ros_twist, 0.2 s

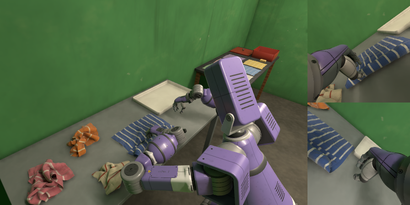R 539 -267 938, 0 0 -100, 100 7 0, 25, tips 15 27 124, 21 67 125, 4 67 125, -13 68 122. L 491 52 933, 34 -1 -94, -94 2 -34, 25, tips 15 -27 124, 21 -67 126, 4 -67 126, -12 -68 122. Base. Camera 5 653 1702, 53 -64 -56, -75 -66 5

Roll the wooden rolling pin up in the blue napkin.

right_twist: {linear: {x: 0.001, y: -0.059, z: 0.011}, angular: {x: 0.00, y: 0.00, z: 0.35}}
right_gripper: {position: 0.025}
right_thumb: {thumb_x: 0.000, thumb_y: 0.000, thumb_z: 0.000}
right_index: {index_x: 0.000, index_y: 0.000, index_z: 0.000}
right_middle: {middle_x: 0.000, middle_y: 0.000, middle_z: 0.000}
right_ring: {ring_x: 0.000, ring_y: 0.000, ring_z: 0.000}
left_twist: {linear: {x: -0.056, y: -0.123, z: -0.035}, angular: {x: 0.00, y: -0.27, z: 0.00}}
left_gripper: {position: 0.025}
left_thumb: {thumb_x: 0.000, thumb_y: 0.000, thumb_z: 0.000}
left_index: {index_x: 0.000, index_y: 0.000, index_z: 0.000}
left_middle: {middle_x: 0.000, middle_y: 0.000, middle_z: 0.000}
left_ring: {ring_x: 0.000, ring_y: 0.000, ring_z: 0.000}
cmd_vel: {linear: {x: 0.000, y: 0.000}, angular: {z: 0.00}}
